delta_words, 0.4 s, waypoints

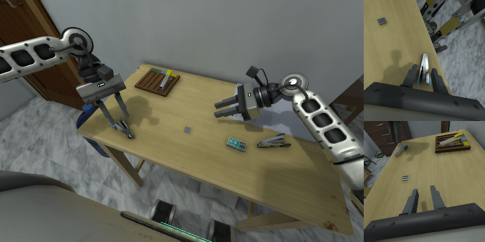R 124 377 339, -81 57 14, 17 0 99, 31. L -194 356 291, 27 89 -36, -80 0 -60, 35. Base. Head 18 52. Camera 420, 0 79 61, 100 0 0

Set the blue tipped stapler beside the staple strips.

R tipaway 0 L right 24 down 35 near 33 tipaway 0 B500500500
